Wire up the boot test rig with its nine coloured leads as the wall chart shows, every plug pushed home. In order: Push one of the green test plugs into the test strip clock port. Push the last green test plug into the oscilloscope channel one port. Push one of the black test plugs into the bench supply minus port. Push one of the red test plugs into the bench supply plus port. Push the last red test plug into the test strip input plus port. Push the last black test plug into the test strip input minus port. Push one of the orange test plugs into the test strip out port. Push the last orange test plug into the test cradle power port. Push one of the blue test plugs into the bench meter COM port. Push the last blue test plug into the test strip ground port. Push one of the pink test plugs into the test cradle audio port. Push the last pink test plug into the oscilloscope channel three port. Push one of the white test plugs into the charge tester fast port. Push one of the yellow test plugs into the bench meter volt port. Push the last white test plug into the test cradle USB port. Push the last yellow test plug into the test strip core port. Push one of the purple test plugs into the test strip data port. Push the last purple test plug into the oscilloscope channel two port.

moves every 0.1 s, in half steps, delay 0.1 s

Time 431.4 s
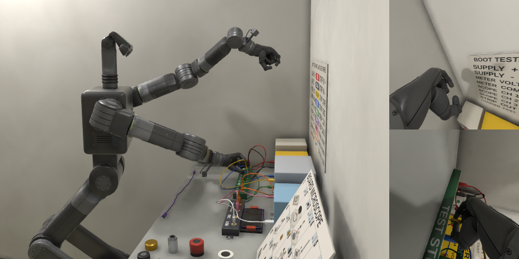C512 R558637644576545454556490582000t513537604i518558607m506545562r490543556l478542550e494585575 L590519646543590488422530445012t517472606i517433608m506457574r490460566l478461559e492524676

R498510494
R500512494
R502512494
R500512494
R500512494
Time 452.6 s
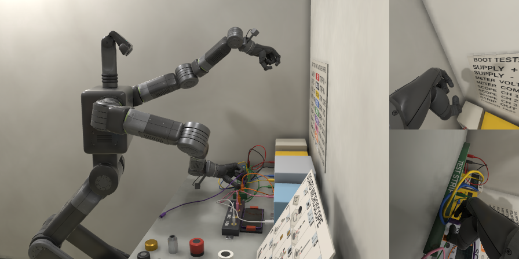C512 R550637606576545453556492583010t518529607i517565608m507544574r490540566l479539559e497569545 L590519646543590488422530445012t517472606i517433608m506457574r490460566l478461559e492524676

hold
hold
R477488513
R458474528
R450450533
R454426529e511468511
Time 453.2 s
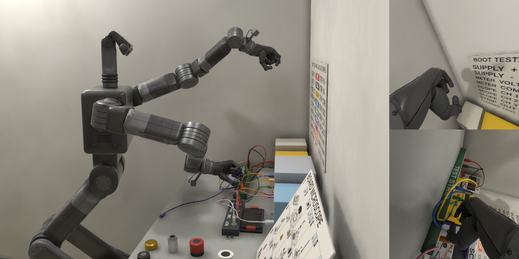C512 R544633609576545453556492583010t518529607i518564608m507544574r490540566l478539559e498569546 L590519646543590488422530445012t517472606i517433608m506457574r490460566l478461559e492524676

R463404524e514448507
R471396516e510444499
R477400509e504450494
R482414505e502454494
R488432503e502460496
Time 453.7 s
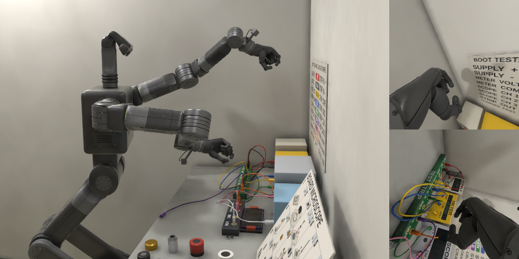C512 R536609614576545453556492583010t518529607i518564608m507544574r490540566l478539559e500557546 L590519646543590488422530445012t517472606i517433608m506457574r490460566l478461559e492524676

R492448502
R494470502
hold
hold
hold
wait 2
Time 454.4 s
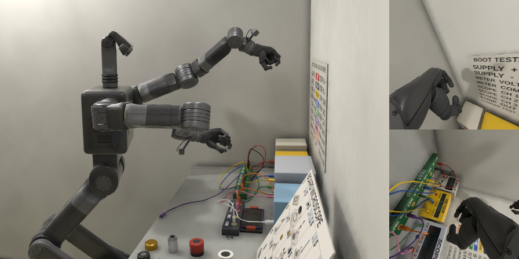C512 R535600614576545453556492582010t518529607i518564608m507544574r490540566l478539559e500551545 L590519646543590488422530445012t517472606i517433608m506457574r490460566l478461559e492524676

hold
R498498502
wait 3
B500499496
B500497485
B500494469
B499491454
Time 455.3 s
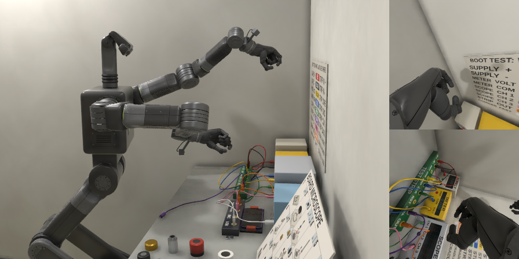C512 R534600610574545450558492581010t518529607i518564608m507544574r490540566l478539559e499551543 L591519641542590486420529448012t517472606i517433608m506457574r490460566l478461559e493524674

B498489442
B498487434
B499486431
B499487433
B499488438
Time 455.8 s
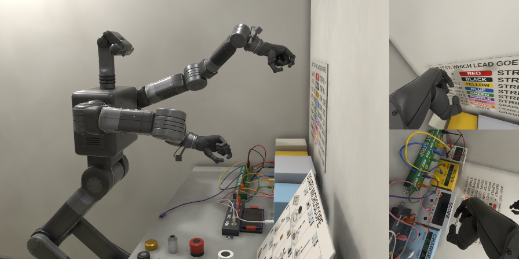C512 R528600575561545435575492565010t518529607i518564608m507544574r490540566l478539559e480551520 L590519591538590477410530467012t517472606i517433608m506457574r490460566l478461559e502524649

B499490446
B499492460
B499495476
hold
hold
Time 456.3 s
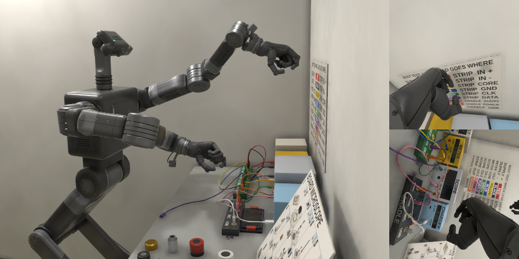C512 R519600553551545426584492553010t518529607i518564608m507544574r490540566l478539559e460551504 L582519560534590472406530481012t517472606i517433608m506457574r490460566l478461559e505524628

hold
hold
hold
hold
hold
